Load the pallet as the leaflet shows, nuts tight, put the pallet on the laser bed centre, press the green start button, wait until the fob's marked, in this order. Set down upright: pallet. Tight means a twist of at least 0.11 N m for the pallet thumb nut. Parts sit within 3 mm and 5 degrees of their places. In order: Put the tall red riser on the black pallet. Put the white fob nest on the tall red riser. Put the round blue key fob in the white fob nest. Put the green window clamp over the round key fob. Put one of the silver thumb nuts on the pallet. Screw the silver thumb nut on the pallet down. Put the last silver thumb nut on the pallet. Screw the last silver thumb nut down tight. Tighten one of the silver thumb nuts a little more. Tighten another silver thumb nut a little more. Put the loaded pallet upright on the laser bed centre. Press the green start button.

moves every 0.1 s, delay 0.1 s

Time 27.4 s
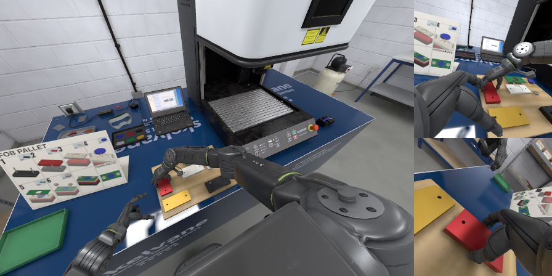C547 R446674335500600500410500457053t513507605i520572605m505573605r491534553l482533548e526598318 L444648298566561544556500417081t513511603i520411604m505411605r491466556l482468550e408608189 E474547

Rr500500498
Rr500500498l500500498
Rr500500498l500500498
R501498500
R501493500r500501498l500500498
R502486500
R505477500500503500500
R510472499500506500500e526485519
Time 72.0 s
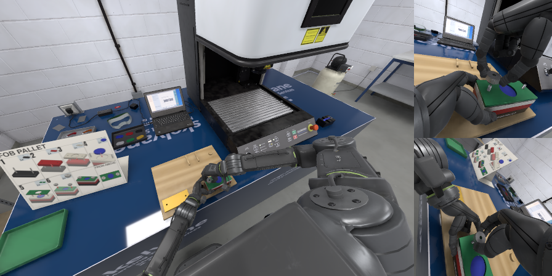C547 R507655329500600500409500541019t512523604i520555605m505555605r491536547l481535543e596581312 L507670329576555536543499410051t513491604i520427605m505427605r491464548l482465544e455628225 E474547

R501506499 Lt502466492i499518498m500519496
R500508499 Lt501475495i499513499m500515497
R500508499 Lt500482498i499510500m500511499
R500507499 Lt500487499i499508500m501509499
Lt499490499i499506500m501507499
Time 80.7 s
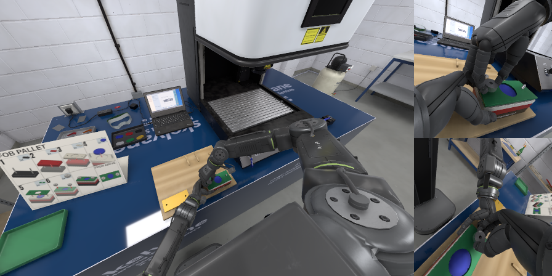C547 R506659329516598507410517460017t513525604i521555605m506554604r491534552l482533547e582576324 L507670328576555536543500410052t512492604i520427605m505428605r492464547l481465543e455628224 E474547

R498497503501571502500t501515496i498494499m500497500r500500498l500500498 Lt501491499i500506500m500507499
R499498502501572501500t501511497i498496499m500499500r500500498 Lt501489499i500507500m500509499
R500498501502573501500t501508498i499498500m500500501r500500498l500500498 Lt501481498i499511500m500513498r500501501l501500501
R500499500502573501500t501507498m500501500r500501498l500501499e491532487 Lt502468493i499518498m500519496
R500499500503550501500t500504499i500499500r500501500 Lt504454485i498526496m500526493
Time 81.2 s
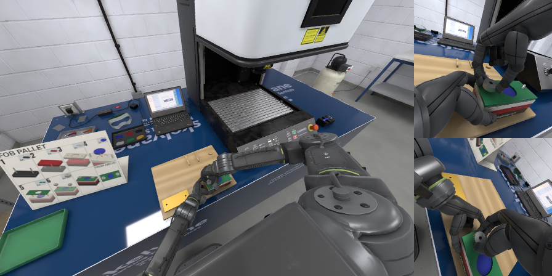C547 R506659329513598488423518562020t513523605i520555605m505555605r492534549l482533545e589584317 L507670329576555536543500410053t512493604i520427605m505427605r492464547l481465543e455628225 E474547

R499497500502504500500t500501500i500499500m500499500r500500501l500500501 Lt504454484
R498496501501460500500t501500500i500501500m500500499 Lt504456485i498524496m499525493r500499499
R497496501501436499500t501499500i500502500m500501500 Lt504460488i499521497m499522494
R497497500500429500500t500499500i500503500m500502500 Lt503468493i499517499m499518496l500499499
R497497498500428501500t499499500i500503500m500503501e491469521 Lt502477496i500512499m500514497
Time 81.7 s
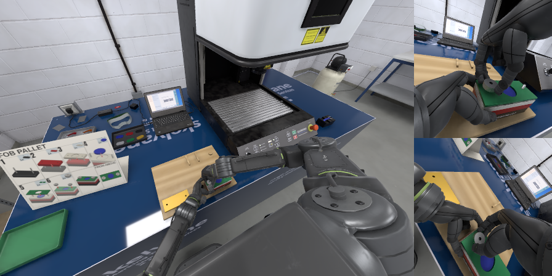C547 R506658329513599490423517562023t514520605i520556605m505555604r492534550l482534545e589585316 L507670329576555536543500410051t512492604i519428605m505428605r492464547l482465543e456628225 E474547

R498497497500428501500t499497499i500503500m500503500 Lt501483498i500509500m501510498
R499498496500428501500 Lt501488499i500507500m501509499
R500499496500428501500t499497500r500500501 Lt501490500i500506500m501507499
R501499496499428501500t500499500m500501500r500500503l500500501 Lt501487499i499507500m500508499
R502500496499427501500t500501500i500499500r500500506l500499505 Lt501478497i499511500m500513498r500501501l500501501
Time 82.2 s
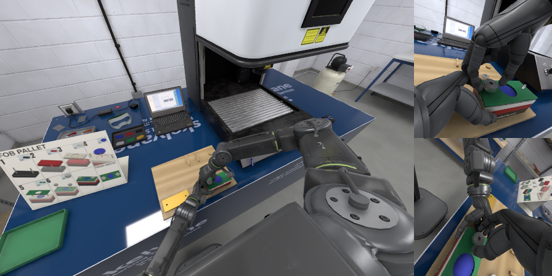C547 R506658329515599507410517460030t513517604i520560605m505559605r492534550l482533545e583575325 L507670329576555536543500410053t513493604i520427605m505427605r492463547l482464542e456628225 E474547

R502500497499427500500t501512498i499494499m500496499r500500504l500499504 Lt503464491i499519498m499519495
R500501498499449500500t500502500i500498500m500500501r500500503l501500503 Lt505453484i498525496m499525493
R499500498499496499500t500504500i500497500m500496501e494499503 Lt505454483m499526492r499500500
R497499498500539500500t500505500i500498500m500498500 Lt504455485m500525493r499499499
R497498498500563500500t501521494i499490497m500491496r500500498l500500499 Lt504460488i499521497m500522494
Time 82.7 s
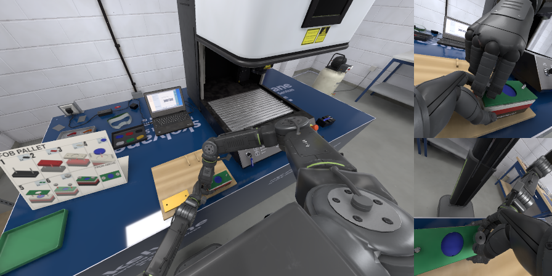C547 R507659328505599515468516407024t513521604i520557605m505558605r492534555l482533549e572577329 L507670329576554536543500410051t513492604i519428605m504428605r492464548l482465543e456628224 E474547

R497497500500570501500t504532486i498484494m500487493l500500498 Lt503468492i499517498m501518496l500499499
R497498501500570501500t505534484i498483494m499487494r500500497 Lt502476496i500512499m501514497r500500499
R497497502500570501500t507533485i497483494m499487495l501500498 Lt501485499i500508500m501509499
R498497502500570501500t507529488i497484495m499490497r500500498l501500498 Lt501489499i500506500m500507499
R499497502501571501500t507525490i497487496m501494498r500500498 Lt500492499i500505500m500506499
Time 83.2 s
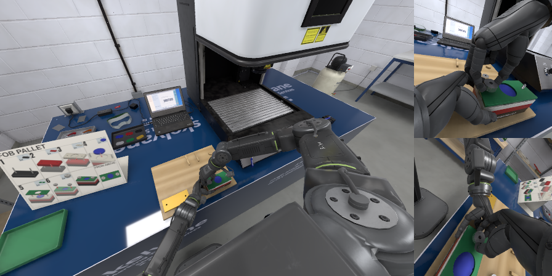C547 R506659329517598503404517479016t510525604i521554605m504551603r492534553l482533547e584576323 L507670328576555536543500410052t513492605i520427605m505427605r491464547l481464542e455628224 E474547

R500498501502571501500t505518494i498491498m501498500r500500498l500500498 Lt501487499i499507500m500509499r500500501l501501501
R500499500502572501500t505513496i499494498m501501500r500500498l500500498e502528484 Lt501477496i499513499m500514497
R500500498502572501500t504509498i499495499m500502501r500500498 Lt503462491i499520498m500521495r500501502
R500501498502564501500t504507499i499496499m500502501r500500498l500501498 Lt505454484i498526496m500526492r500500501
R499500498502541501500t504505499i499497499m500502501r499501499l500501499 Lr500500499
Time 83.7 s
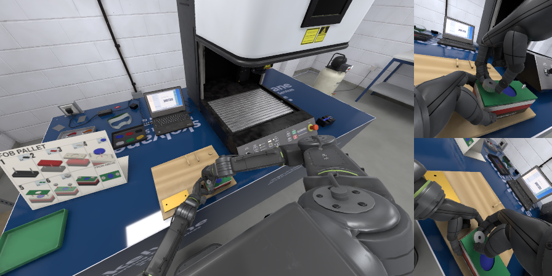C547 R507659329511599487437517576018t512523604i520555605m505553604r492533550l483533545e588586316 L507670329575555536543500410052t512492604i520427605m505427605r491464548l482465543e455628225 E474547

R499500498t503504499i499498499m500502501l500501500 Lt504457486i498523496m499524493
Rt503503499r500501501l500500502 Lt503462489i499520497m499521494
Rt503505499r500501502 Lt502470493i499516498m499517496l500499499
Rt504510498i500495499m500497499 Lt502479497i500511500m500513498
R499499499500491499500t502507499i500497500m500498499r499500500 Lt501487499i500507500m501509499
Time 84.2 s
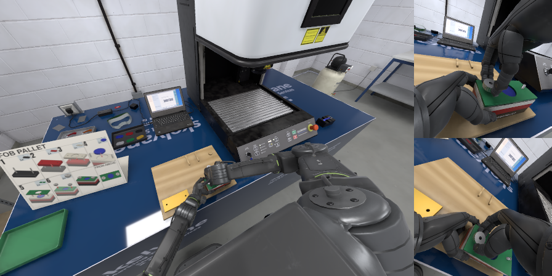C547 R507659329504599485468515593021t512522604i519555605m505555605r492535550l482534545e586591314 L507670329576555536543500410052t512492605i519427605m505427605r491464547l482465543e455628225 E474547

R498497500500468499500t500501500i500499500m500499500r500500499l500500499e508482507 Lt501490499i500506500m501507499
R497496500500446499500t500499500i500501500m500502500 Lt501492500i500505500m501506499
R497496501500433500500t500498500i500502500m500503501 Lt501487499i500507500m500509499r500500501l500501501
R498496500500429501500t499498500i500503500m500504500 Lt502475496i499513499m500514497l501501502
R498496499500428501500t499498500i500504500m500504500 Lt503461489i499521497m499521494
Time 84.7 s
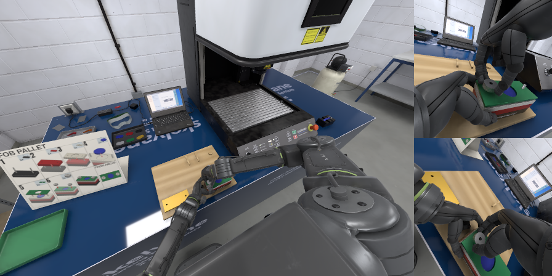C547 R506658329513599489425517564024t513519605i520556605m505556605r492535550l482534545e589584317 L507670329576555536543500410054t513493604i520427605m505427605r491464547l482465543e456628225 E474547

R498497497500429501500i500502500 Lt505453484i498525496m499526493
R498498495500429501500m500502500r500499501l500500501 Lt505454484m500525493r500500499l500500499
R499499495500428501500i500501500r500499502l500499503e472489519 Lt504457486i498523497m500523494
R501499496499428501500t501500500r500498503 Lt503463490i499519498m500520495l500499499
R502500497499428500500t501503500i500499500m500499500r500500505l501499504 Lt502472494i499515499m500516497
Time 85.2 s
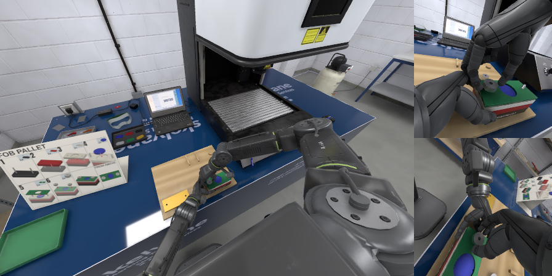C547 R506658329515599508409517461029t512518605i520559605m505560605r492534550l482534546e583574325 L507670329576555536543500410051t513492605i520428605m505428605r491464548l482466543e456628225 E474547

R502501498499428500500t501511498i500495499m500496499r500500503 Lt502480497i499511500m501512498r500499499
R501501498499446499500t500505500i500497500m500496500r500501503 Lt501486499i500508500m501509499
R499500498499491499500t500506499i500498500m500497500r500500501l500500501e492500503 Lt501489499i500506500m501507499
R498499498499535499500t501520493i499491498m500491497r500501499l500501499 Lt501489500m500507499
R497498498500562500500t504535483i498483494m500485493r500500497l500500498 Lt501484499i499508500m500509499r500501501
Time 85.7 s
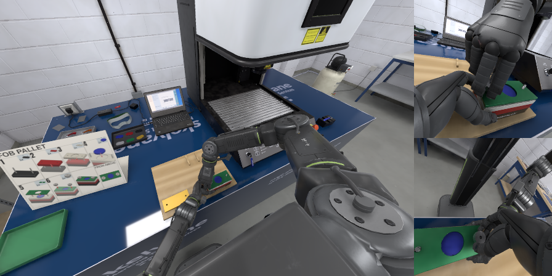C547 R507659328505599516469516406022t513523605i520557605m505557605r492534555l482533550e572576329 L507670329576555536543500410053t513493604i520427605m505428605r492463547l482465543e456628224 E474547

R497498498500570501500t505536481i498482493m500485492e531494489 Lt502472495i499514499m500515497l500501501
R496497500500570501500t505534484m500486494r500500498l501500498 Lt504458488i498521497m500522494
R496497501500569501500t504529487i497486495m499489496r500500498l501500498 Lt505453483i498525496m500525492
R497497502500568501500t504524490i497489497m499492497r500500498
R498497503501569501500t503518494i498493499m499496499r500500498l500500498 Lt504457485i499524496m499524493r500500499l500499499
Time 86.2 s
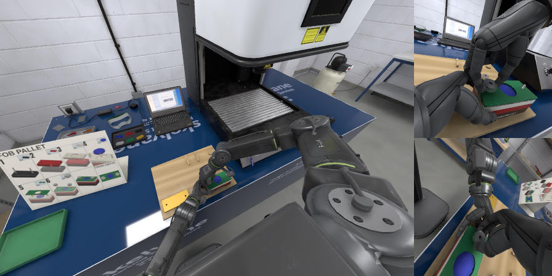C547 R506659329517598504404517477017t512524604i521555604m506554604r492534552l483533547e583574325 L507670328575555536543500410051t513492605i519428605m505428605r492464548l482466544e455628224 E474547

R499498502501570501500t502512496i499495499m500499500r500500498l500500498 Lt503464490i499520498m499520495
R500498501502571501500t501509497i499496499m500500501r500500498 Lt502472495i499515499m500516497r500499499
R501499500502572501500t501507498i499498499m500501500r500501498l500501499 Lt502480497i499511499m501512497
R501499500503562501500t501505499i499499500r500501499 Lt501485499i500509500m501510499
R499498500502519501500t501502500i500499500r500500501l500500501e496507498 Lt501489499i500507500m500508499
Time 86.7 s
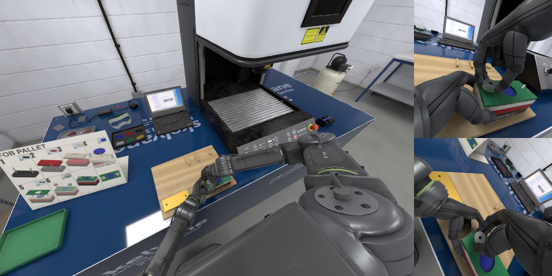C547 R506659329511598487434517573020t512523604i520556605m505555605r492534549l482533544e588585317 L507670329576555536543500410052t512492605i519427605m505427605r492464547l481465543e455628225 E474547

R498496501502472500500t501500500i501500500l500499501 Lt501490499i500506500m500507499
R497496501501441499500t501500500i501501500m500501500 Lt501483498i499509500m500511498r500501501l501501501
R498496501501431500500t500500499i500503500m500502500 Lt502470494i499516498m500517496
R497497499500429500500t499499499i500504500m500503500 Lt504456486i498524496m500524493
R498497498500430501500t499497499i500504500m500503500 Lt505453484i498526496m500526493
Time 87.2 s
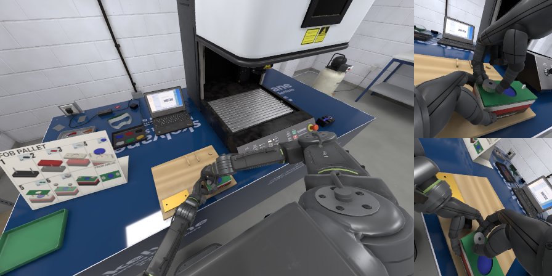C547 R506658329515599492415517550024t513520605i521557605m505556604r492534550l482533545e588581319 L507670329576555536543500410053t512493604i519427605m505427605r492464548l482465543e456628225 E474547

R498498496500431501500i500502500 Lt505454484i499524496m500525493l500499500
R499499495500432501500r500500501 Lt504459487i499521497m499522494r500499499l500499499
R500499495500431500500m500501500r500500503l500500502 Lt503467492i499517498m499518496
R502500496499429500500t500502501i499498500m500499501r499500505l500500505e468501514 Lt502476496i499512499m500513497
R503500497499427500500t500504500m500499500e463503514 Lt502483498i499509500m501510498
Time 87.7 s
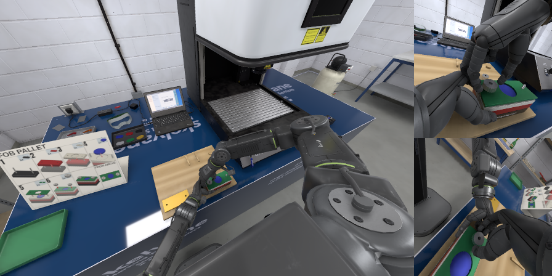C547 R506658328514599509415517450030t512517604i520560605m505559604r492534551l482533546e581574326 L507670329576555536543500410052t513492604i520428605m505428605r492464547l482465543e456628225 E474547

R502501498499432500500t501515497i499493498m500494498r500500501l500500501 Lt501487499i500507500m501508499
R500501498499472500500t500503500i500497500m500497500r500500501l500500501 Lt501490499i500505500m500507499
R498500498499520499500i500501500m500500501e506500498 Lt501489499i500506500
R498499498500555499500t501515496i499493499m500494498r500500499l501500500 Lt501480498i499510500m500511498r500501501l500501501
R497498498500567500500t503532486i498485495m500486493r500500498l501500498 Lt503466493i499517499m500518496
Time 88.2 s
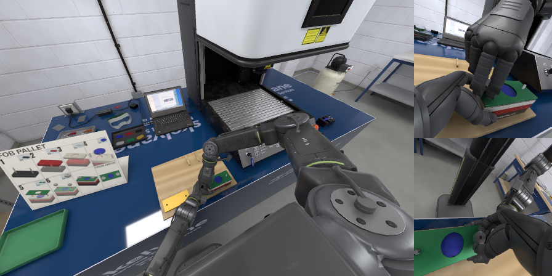C547 R507659328506599515461516409023t513521604i520557605m505556605r492534555l482533550e572575329 L507670329576555536543500410053t513493604i520427605m505427605r492464547l482465543e456628224 E474547

R497497500500570501500t506539479i498480492m499482491 Lt505453484i498525496m500525493
R497497501500569501500t506535482i498482493m499485493r500500498l501500498 Lt505453483
R497497502500569501500i497481494m500487495r500500498l501500498 Lt505455484r499499499l500499500
R498497502501568502500t507530486i497484495m501492497r500500498 Lt504458487i499522497m500523494
R499497502501569502500t506523491i498488496m501496499r500500498l500500498 Lt503467492i499518498m500518496l500499499
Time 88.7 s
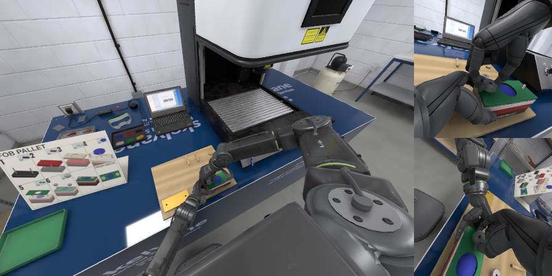C547 R506659329518598501402518489015t510525603i520555605m504550602r492534552l483533547e584574324 L507670328576555536543500410051t513492604i519428605m505428605r492464548l481465543e455628224 E474547

R500498501502570501500t506516495i499492497m501499500r500500498l500500498 Lt502475496i499513499m500514497
R501499499502572501500t505511497i498495498m501502501r500500498e498530486 Lt501482498i499510500m500511498
R500500498502572500500t504508498i498496499m501502501r500500498l500501498 Lt501487499i499507500m500509499
R500500498502555501500t504505499i498497500m500503502r500501498 Lt501490499i500506500m500507499
R499500498502531500500t504504499i499497500r500501499 Lt501487499i500508500m500509499
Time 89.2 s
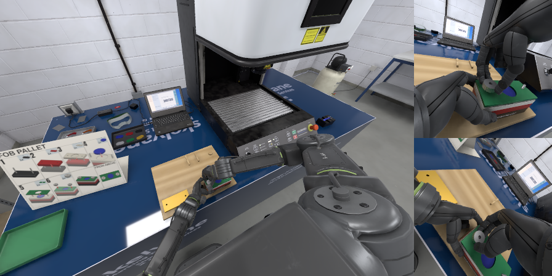C547 R507659329509599486444517581018t512523604i520556605m505553604r492533549l482533545e587586317 L507670329576555536543500410053t512493605i519427606m505427605r491464547l481465543e455628225 E474547

Rt504507498m500501500r500502500l500501500 Lt502476496i499513499m500514497r500501501l501501501
Rt504507499i500497499m500499499 Lt504462490i499521498m500521495
Rt503508499m500498499 Lt505453483i498526495m500526492
Rt503510498i500496499m500497499 Lt505454484i498525496m500525493
R498499499500482500500t501505499i500498500m500499500 Lt504456485i498524496m500524493r500499499
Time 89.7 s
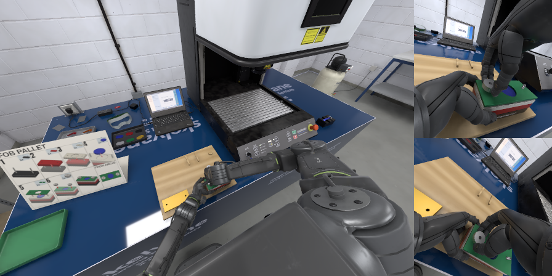C547 R507659329505599486468515594020t512522604i520556605m505555605r492535549l482534544e585590316 L507670329576555536543500410051t513492604i520428605m505428605r491465548l482466543e456628225 E474547

R497497500500458499500t500500499i499500500m500501500e511478506 Lt504462489i499520497m500521495l500499499
R497496501500438499500t500499500i500501500m500502500 Lt503470494i499516499m500517497
R497496501500431500500t500498500i500502500m500503500 Lt502479497i499511500m500513498
R498496501500429501500t499498500i500503500m500503500 Lt501485498i499508499m500510498
R498497499500430501500t499498499i500504500m500503500 Lt501489499i500507500m500508499
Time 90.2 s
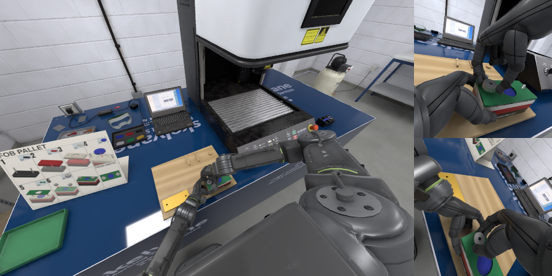C547 R506659329515599492414517547025t513519605i520557605m505557605r492535549l482534544e588582319 L507670329576555536543500410052t513492605i519427606m505427605r491464547l481465543e456628225 E474547

R498498497500431501500 Lt501491500i500505500m500507499
R499498495500432500500t500499500m500502500r500500502l500500501 Lt501484499i500508500m500510499l501501501
R500499494500431500500r500500503l500500503 Lt502472495i499514499m500515497r500501501
R501499495499430500500l500499502e470500514 Lt504458487i499522497m500522494
R502500496498428500500t501501500i500499500r500498505l500499505e465502514 Lt505453483i498525496m500525492
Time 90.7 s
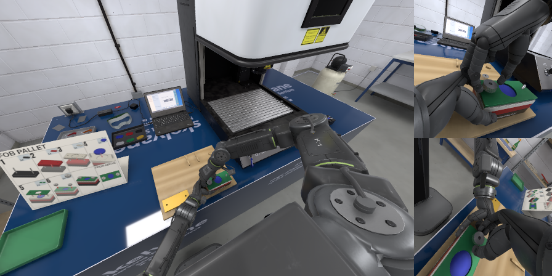C547 R506659329514598510417517448030t512517604i520560605m505560605r492535551l482534546e581573326 L507670329576555536543500410052t513492605i520427605m505428605r491464548l482466543e456628225 E474547

R502501498498427500500t501512498i500494499m500495499r500499503l500499503e461504513 Lr500499499
R501501498499454500500t500502500i500498500m500498500r500499503l500499503 Lt504457486i498524496m499524493l500499499
R499500498499501500500t500503500i500496500m500496500 Lt503464490i499520498m499520495
R498499498500543499500t500508498i500496499m500497499 Lt502472494i499515499m500516497
R497498498500565499500t502525491i499488496m500489496r500500498l500501498e529495491 Lt502481497i499510500m501512498
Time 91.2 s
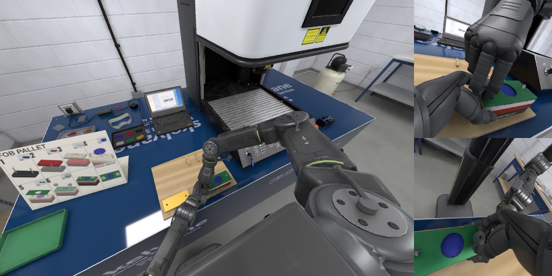C547 R507659328506599515460516410023t513521604i520557605m505557605r492534555l482532550e571574330 L507670328576554536543500410052t513492605i520427605m504428605r491464547l482465543e456628224 E474547

R497497500500570500500t505538481i498481493m499483492l501500498 Lt501485499i499508500m501509499
R496497501500570501500t506538479i497481492m499484492r500500497l501501498 Lt501489499i500506500m500508499
R496497502500569502500t506537480i497480492m500483492l501501498e527508484 Lt501489500m500507499
R497497503500568502500t505533484i497482494m501486494r499500498l500500498e526517480 Lt502483498i500509499m500510498r500500501l500501501
R499497503501569501500t503528488i497486496m501490496r499500498l500500498 Lt503470494i499516498m500517496r500501501
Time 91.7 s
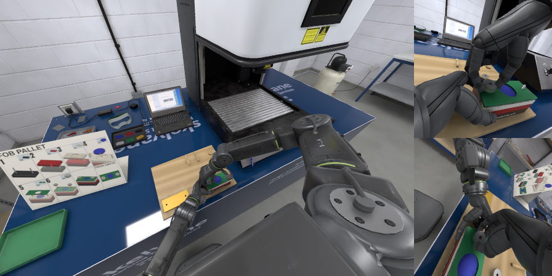C547 R506659329517599501402517491016t513524604i522554604m505553603r492534552l483534547e583573325 L507670329576555536543500410053t512493605i520427605m505427605r491464547l482465543e455628225 E474547

R500498502501570501500t503521493i496492498m499494498r500500498l500500498 Lt504456485i498524496m500524493
R501498501502572501500t503515495i497494498m500497499r500500498 Lt505453483i498525496m500526492
R501499500502572500500t502510497i498496499m500499500r500501498l500501498e492530489 Lt505456485m500525493r500500499l500499500
R501499500502554500500t501507499i499497500m500499500r500500499l500500499 Lt504460487i499522497m500523494r500499499l500499499
R499497500502509500500t500501500i500499500m500499500r500500501l500500501 Lt503467492i499518499m500519496
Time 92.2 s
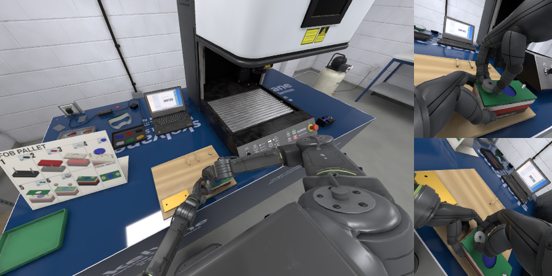C547 R506659329509599486445517582019t513523604i520555605m505554604r492534549l482534544e588585317 L507670329576555536543500410051t513491605i519427605m505427605r492464548l481465543e455628225 E474547

R498496500501464500500t499500500i501500500m500500499e506481507 Lt502476495i499513499m500514497r500499499
R498496501501437499500t500500499i501501499m500501499e506470512 Lt501483498i499509500m500511498
R498497501501430500500t500500499i500503500m500502500e500467516 Lt501488499i500507500m500509499
R497497499500430500500t500499499i500503500m500503500 Lt501491500i500506500m501507499
R498498497500431501500t500495500i500505500m500505501r500500502l500500501
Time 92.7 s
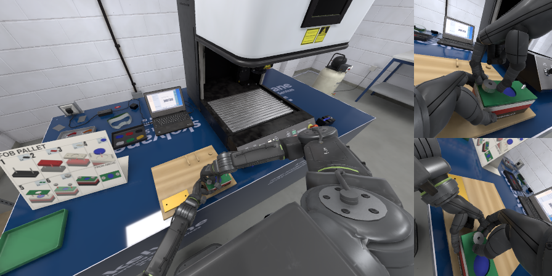C547 R506658329515599494408516536023t513520604i521557605m505555604r492534550l482534545e588579320 L507670329576555536543500410053t512493604i520427605m505427605r492463547l481465543e455628225 E474547

R498498495500431501500t500496500i500503500r500500503l501499502 Lt502482498i500509500m500511498r500501501l501501501
R500499495500431501500t500498501i499502500r500500503l500499503 Lt503468493i499516498m500517496r500501502
R501499495500430500500t500501500r500500503l500499503 Lt504454484i498525496m499525493r500501501
R502500496499428500500t500504500i499498500m500499500r500500503l500500503 Lt505453483m500525492
R502501496499427500500t500508499i499497500m500497500r500500501l500500501 Lt505455484l500499500
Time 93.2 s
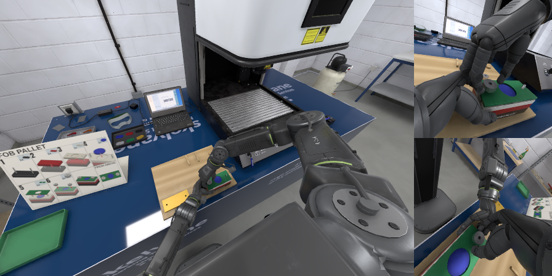C547 R506658329513599511424517438030t513517604i520560605m505560605r492534554l482533549e579571328 L507670329576555536543500410051t513492604i520428605m505428605r492464548l482466543e456628224 E474547

R501501497498438500500t501518496i499491498m500492498r500501498l501501499e466505510 Lt504459487i499522497m500522494r500499499
R500500497499481499500t500503500i500496500m500497500r500500501l501500500 Lt503467492i499518499m500518496l500499499
R498499498499528499500t500509498i500496499m500496499r500500501 Lt502476495i499513499m500514497
R497498498500559500500t502525491i499488497m500490496r500500499l500500499e527495492 Lt501482498i499510500m500511498
R497498499500569500500t505539479i498481492m500483491l500500498 Lt501486499i499507500m500509499
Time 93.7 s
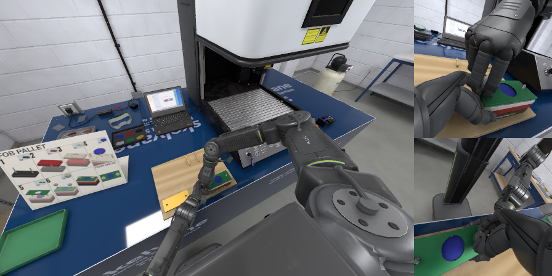C547 R507659328509599514449516415020t513523604i520556605m505555604r492534555l483533550e572573330 L507670329576555536543500410052t513492604i520427605m505428605r492464547l482465543e456628224 E474547

R496497501500570501500t505536480i497482493m499484492 Lt501490499i500506500m501507499
R496497502500569501500t504533484i497483494m499485494r500500498l500500498e527504486 Lt501488499i500507500m501508499
R497497503500568501500t503528488i497486496m499488496r500500498e527515481 Lt502479498i500511500m501512498r500501501l500501501
R499497504500568501500t501522491i498489497m501492498r500500498l501500498 Lt503466492i499519498m500519495
R500498503501569501500t499515495i498493498m500496499r500500498 Lt505454484i498526496m499526493
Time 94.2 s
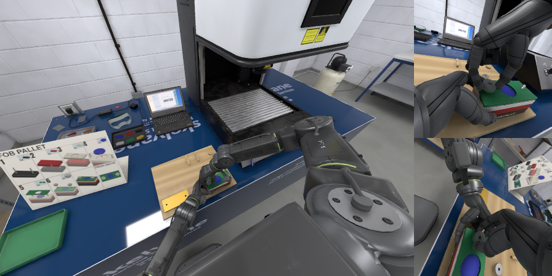C547 R506659329517599499402517503017t514524604i521555605m505553604r492534552l482533547e584574324 L507670329575555536543500410053t512492604i520427606m505427605r492464548l482465543e455628225 E474547

R501499501502571501500t499511497i498495499m500498500r500500498l500500498 Lm499526492
R502500500502573500500t499508498i499497499m500499500r500500498e497531487 Lr500499499
R502501499502571500500t499506499i500498500m501500500r500501498e486528494 Lt504459487i499524497m501523494l500499499
R501501499502551500500t500505499i500498500l500501499 Lt503466491i499520498m501520495
Rt500504499i500499500r499501500l500501500 Lt502474495i499515499m501516497
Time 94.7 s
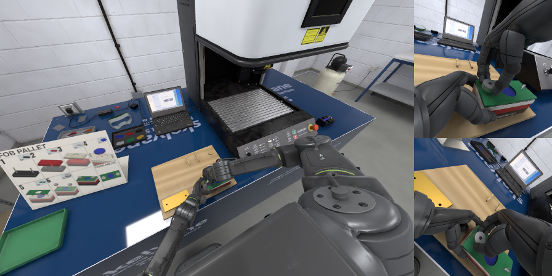C547 R506659329506599485456516588020t512522604i520555605m505555605r492534549l482533544e587586318 L507670329576555536543500410051t512491605i520427606m505427605r492464547l481465543e456628225 E474547

Rt501504499r499500501l500501501 Lt502482497i499510499m500512498
R501500499m499500500r500500502l500500502 Lt501487499i499508500m500509499
Rt502506499r500500502 Lt501490499i499506500m500508499
R500500499500498499500i499498500m500499500 Lt501489499i499507500m501509499
R499498500500478499500t500502500i500499500r500500499 Lt502482498i499511500m501512498l501500501
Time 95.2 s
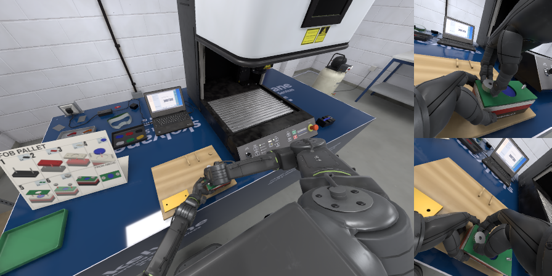C547 R507659329505599485467515593021t512522604i520556606m505555605r492535551l482534546e585589317 L507670329576555536543500410053t512493604i519427605m505427605r492464547l481465543e456628225 E474547

R499496501500454499500t499499500i500500499m501500500l500500499 Lt503469494i499517499m500518496r500501501l501501501
R498496501500437500500t499498500i500501500m500501500 Lt504456485i499525496m499525493
R498496501500430501500t499498500i500503500m500503500e505465514 Lt505454483i499526495m499526492r499500500
R497497499500429501500t499498500m500503500e494466519 Lt505455484
R497497498500430501500t500497500i500504500m500504500 Lt504459487i498523497m500523494l500499499
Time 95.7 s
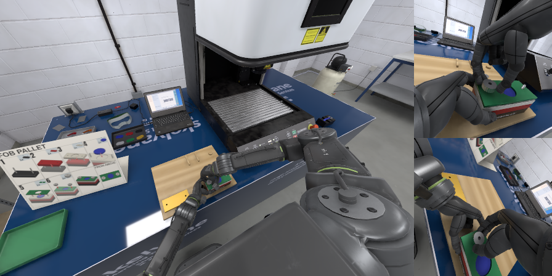C547 R506658329515599493411517543025t512520605i520558606m506557605r492535549l482534545e588580320 L507670329576555536543500410051t512491604i520428605m504428605r491464548l482466544e456628225 E474547

R498498496500432501500t500498500r500500501l500500501 Lt503467492i498518498m501519496r500500499
R499498495500432501500t500499500m500502500r500500503l501499503 Lt502475496i499513499m501514497
R500499495499431500500 Lt501484498i499509499m501510498
R501499495499429500500t501503500i500498500m500499500r500499505l501499504 Lt501489499i499507500m501508499
R502500496498428500500t501507499i499497499m500497499 Lt501491499i499505500m501507499
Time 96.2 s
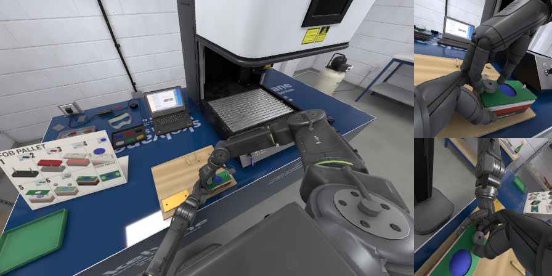C547 R506658329514598511419517444030t512517605i520561606m506560605r492534552l482533548e579570328 L507670329576555536543500410053t513492604i520427605m505427605r491464547l482465543e456628224 E474547

R502501497498429500500t501502500i500499500m500499500l500500502e464506510 Lt501490499i500507500m500508499
R501501497499463500500t500502500i500498500m500498500 Lt501481498i500511500m500512498r500500501l500501501
R498499498500511500500t501515496i499493499m499493498r500500499l500500499 Lt503467493i499518499m500519496
R497499498500550499500t503531487i498484495m499485494r500500497l500500498e524496493 Lt505454484i498526496m500526492
R497497498500567500500t505540478i497479492m499481491
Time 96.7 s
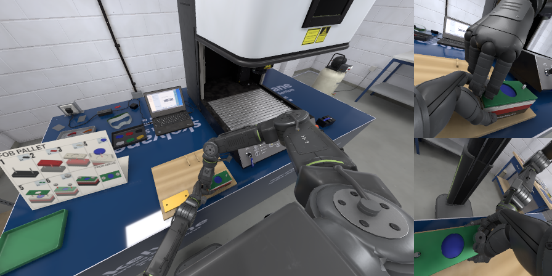C547 R507659328507599515457517411020t513524604i520556605m505556604r492534555l482533550e571573330 L507670328576554536543500410052t513492604i520428606m505428605r491464548l481466543e457628224 E474547

R496497499500570501500t505537481i498482493m499484493l501500498 Lt504455485i498524496m499524493r500500499
R496496501500568501500t505534483m500485494r500500498l501501498 Lt504459487i498522497m499522494l501499499
R497496503500566502500t504529487i499486496m500489496r500500498 Lt503467492i499517498m500518496
R498497504500565502500t502522491i498490497m501493497r500500498l500500498 Lt502476496i500513499m501514497r500499499l500499499
R499497503501566501500t501514495i498494498m500497499r500500498l500500498 Lt501485498i500508499m501510498
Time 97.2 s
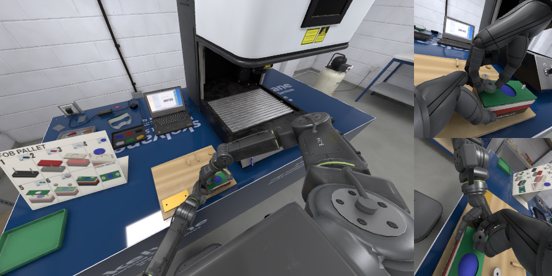C547 R506659329517599501402517493017t514524604i521555605m505554604r492534551l483534547e582572326 L507670329576555536543500410052t512492604i519427605m505427605r491464547l482465543e455628225 E474547

R500498502501569501500t500510497i498496499m500499500r500500498 Lt501490499i499507500m501508499
R501498501502571501500t499507498i499497499m500500501r500500498l500500498 Lt501492500i499506500m500507499
R501499500502573501500t499506499i499498500m500501500r500501498l500501499 Lt501490499i499508500m500509498r500501501l501501501
R501499499502555501500t500504499i500499500r500501500e490524494 Lt502480498i500512500m500513498
R500498500501509500500t501501500m500499500r500500501l500500501 Lt503466492i499519498m500520495r500501502
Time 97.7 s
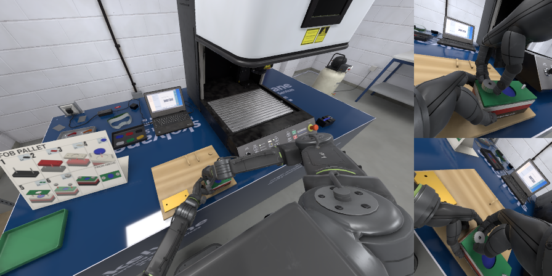C547 R506659329509599486445516582021t512522604i520556605m505555605r492534548l482534544e587584318 L507670329576555536543500410053t512493604i519426605m505427605r492464547l482465543e456628225 E474547

R498497500501464499500t502500500i500501500m500500499 Lt505454484i499526496m500526492r500500501
R498496501500437499500t502500500i500502500m500501500
R498496501500430500500t500500499i500503500m500503500 Lt505456485r500499499
R497497499500429501500t499499499i500503500m500503500e490466520 Lt504460487i498523497m499523494
R497498497500431501500t499497499m500503500 Lt503467492i498518498m500519496r500499498l500499499
